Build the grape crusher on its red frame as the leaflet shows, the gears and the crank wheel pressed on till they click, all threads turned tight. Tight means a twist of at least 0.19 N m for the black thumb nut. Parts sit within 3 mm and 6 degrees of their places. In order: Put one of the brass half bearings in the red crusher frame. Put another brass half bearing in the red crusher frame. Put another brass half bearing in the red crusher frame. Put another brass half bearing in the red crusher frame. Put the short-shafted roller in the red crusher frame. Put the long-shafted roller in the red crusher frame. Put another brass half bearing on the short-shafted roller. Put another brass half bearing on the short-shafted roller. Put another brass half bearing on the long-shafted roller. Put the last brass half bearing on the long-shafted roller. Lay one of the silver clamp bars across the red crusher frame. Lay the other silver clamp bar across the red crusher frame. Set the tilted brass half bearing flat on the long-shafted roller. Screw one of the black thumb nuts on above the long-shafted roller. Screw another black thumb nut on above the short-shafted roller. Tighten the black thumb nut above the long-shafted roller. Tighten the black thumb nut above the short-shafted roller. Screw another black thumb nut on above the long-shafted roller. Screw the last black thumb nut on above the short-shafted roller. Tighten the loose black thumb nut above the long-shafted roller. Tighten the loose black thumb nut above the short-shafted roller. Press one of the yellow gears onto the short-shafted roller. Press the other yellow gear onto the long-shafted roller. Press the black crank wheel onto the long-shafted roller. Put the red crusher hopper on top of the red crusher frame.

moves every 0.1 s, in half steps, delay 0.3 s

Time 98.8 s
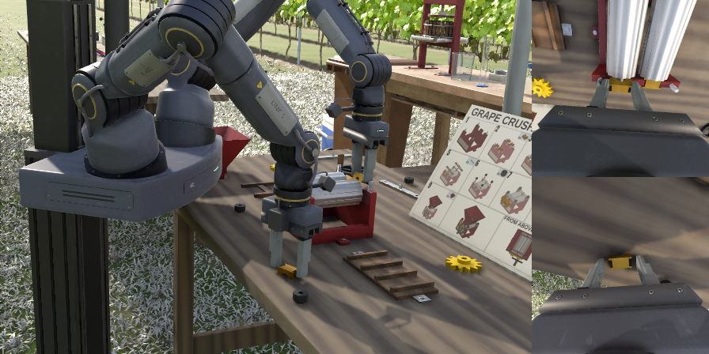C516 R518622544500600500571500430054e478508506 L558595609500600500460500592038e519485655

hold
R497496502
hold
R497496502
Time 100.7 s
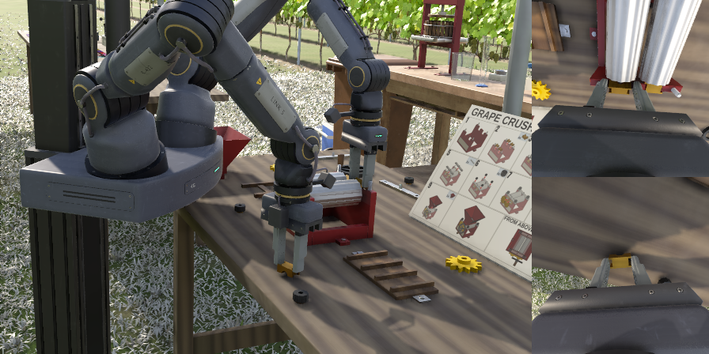C516 R517619544500600500571500430037e476505507 L558596609500600500460500592044e519485654

R514426615500522500500 L501504632500464500500
R514430626500524500500 L498510639500466500500
R513432625500524500500e541480561 L497510637500466500500e479490553
R514434622500522500500 L498510634500466500500
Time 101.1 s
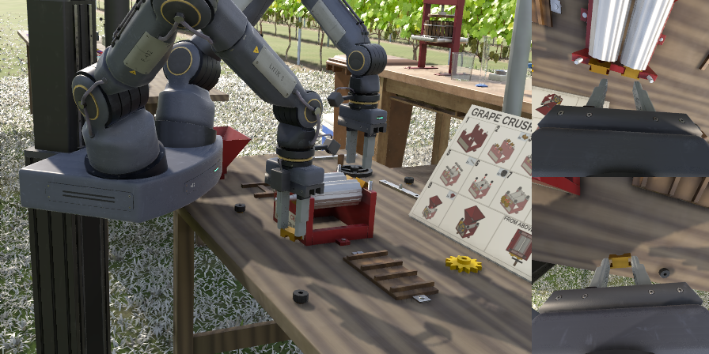C516 R519603554500600500564500423037e474496512 L558590625500600500443500582044e514480664

R511452607503520501500 L498510631503466501500
R508482587502520499500 L499510636503466501500
R504508554500514500500 L499510633500466500500
R501526523500506500500 L498510631500466500500
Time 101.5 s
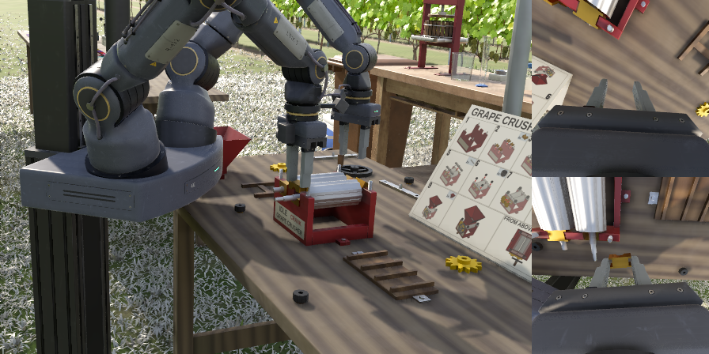C516 R522588582500600499549500413037e483490527 L558593655500600499423501564044e509477677

R499526503502502499500 L499510633502466499500
L498510631502466499500
L498510634502466499500
L498510634500466500500
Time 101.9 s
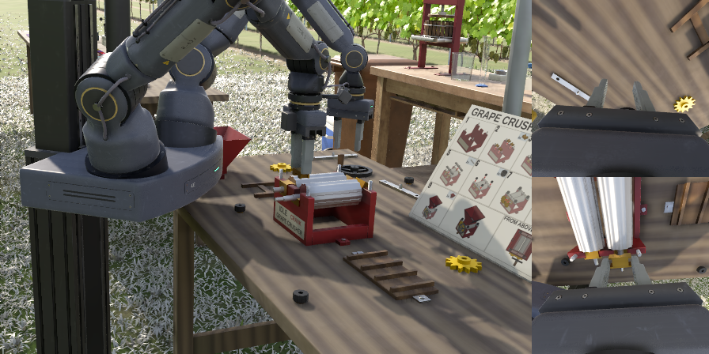C516 R524588595499600500540500408037e490491536 L558595685499600499409500541044e506478688

L497510637500464500500
L498510634502464499500
L498508631502466499500e518544539
L498508634500466500500
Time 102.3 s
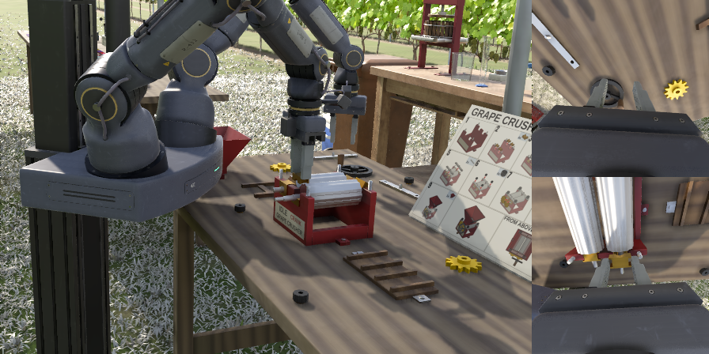C516 R524590595500600500540500408037e490492536 L559598714500600499401500516044e507483698

L499510633500466500500
L497512630502466499500
L498518615502466499500
L498530587502470499500
